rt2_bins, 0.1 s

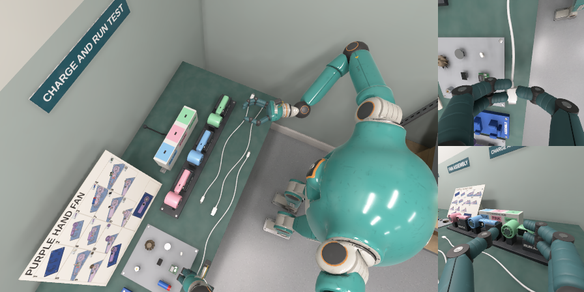R 473 -184 127, 89 45 1, 45 -89 1, 41, tips 0 -29 146, 12 28 147, -12 28 147. L 406 469 79, 18 0 -98, -98 5 -18, 8, tips 0 16 129, 12 -7 130, -12 -11 131. Base. Camera 394 303 1012, 13 -32 -94, -92 -40 1

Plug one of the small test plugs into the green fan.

0 128 128 128 128 128 128 163 128 128 128 128 128 128 128 128 128 129 116 150 131 114 121 255 128 128 128 128 128 128 128 128 128 128 128 128
